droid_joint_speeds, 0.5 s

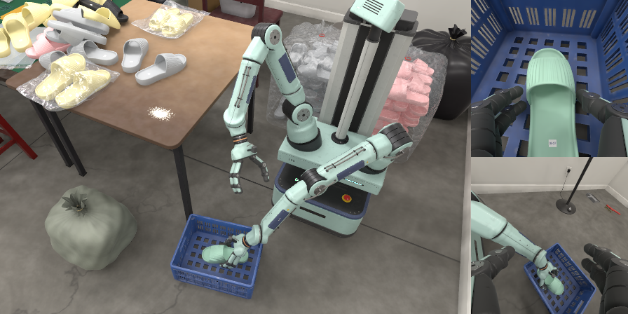R joints 44 4 22 132 -122 -37 148, 507 -259 556, 48 53 -70, 85 -49 21, 127, tips 0 -76 176, 15 74 178, -15 73 178. L joints -37 114 -24 39 71 23 -7, 623 -332 42, 24 -54 -81, -92 -40 0, 95, tips 0 61 177, 15 -58 177, -15 -55 178. Torso joints 24. Camera 1322 51 1705, -60 -28 -75, -44 90 1

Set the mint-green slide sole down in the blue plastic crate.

[0.00, 0.00, 0.00, 0.00, 0.00, 0.00, 0.00, 0.16, 0.000, 0.000, 0.000, 0.000, 0.000, 0.000, 0.000, 0.000, 0.000, -0.02, -0.07, 0.02, 0.11, 0.09, -0.01, -0.11, 0.24, 0.000, 0.014, 0.000, 0.000, -0.016, 0.001, 0.000, -0.018, 0.000, -0.001]
